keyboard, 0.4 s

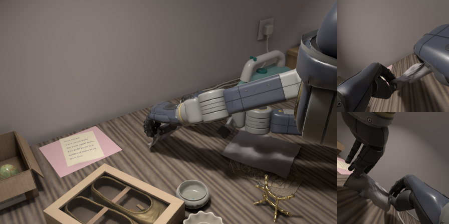R 41 509 845, -57 69 44, -54 -73 43, 0, tips 16 44 122, 21 60 125, 4 60 125, -12 55 121, -28 57 109. L -31 508 753, -27 93 23, 74 36 -58, 0, tips 16 -46 122, 21 -60 125, 4 -59 125, -12 -55 122, -28 -57 109. Camera 572, -1 51 86, 100 2 0

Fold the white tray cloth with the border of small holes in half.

R> d24 f6 s14 k1 l2 x1 L> d23 f6 s13
